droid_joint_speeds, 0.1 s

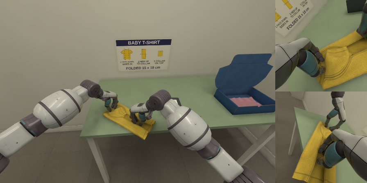R joints 62 27 -34 104 47 -77 -7, 728 -53 802, 0 0 -100, 67 75 0, 16, tips 21 39 153, 30 76 155, 6 76 155. L joints 86 34 -60 82 59 -59 4, 872 118 803, -1 1 -100, -81 59 1, 18, tips 21 -39 153, 30 -77 155, 6 -77 155. Torso joints 413. Base. Head -5 35. Camera 231 -8 1382, 82 -7 -57, -9 -100 0

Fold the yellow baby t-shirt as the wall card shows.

[-0.10, -0.03, 0.02, 0.18, -0.32, -0.06, 0.44, 0.86, 0.004, -0.005, 0.012, -0.001, 0.009, -0.001, 0.000, 0.000, 0.000, 0.07, -0.14, -0.01, -0.24, 0.29, 0.01, -0.54, 0.85, 0.000, 0.000, 0.000, 0.000, 0.000, 0.000, 0.000, 0.000, 0.000, 0.000, 0.000, 0.000, 0.00, 0.00, 0.00]
